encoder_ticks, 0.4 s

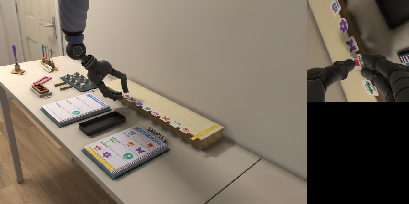R joints 98 15 -124 99 -67 -40 21, 890 -77 25, 65 -21 -73, -65 35 -68, 11, tips 0 -17 177, 15 16 178, -15 17 178. Torso joints 787. Camera 380 -1062 530, 51 74 -44, 84 -55 5
3159,2223,641,3178,1285,1592,2288,11,0,-17,177,15,16,178,-15,17,178,787

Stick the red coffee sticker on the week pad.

3174,2229,652,3190,1268,1603,2294,10,0,-18,177,15,16,178,-15,16,178,787
